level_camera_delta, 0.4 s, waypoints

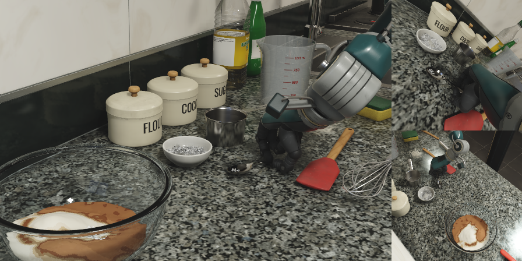R 143 393 796, -6 99 11, -46 -12 88, 0, tips 17 36 106, 18 57 108, 6 43 74, -10 40 66, -21 39 59. Camera 391, 1 38 92, 100 -2 0

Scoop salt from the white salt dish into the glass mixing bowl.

R500500500500500500501t500501499i501496499m500500499r500500499l500500499
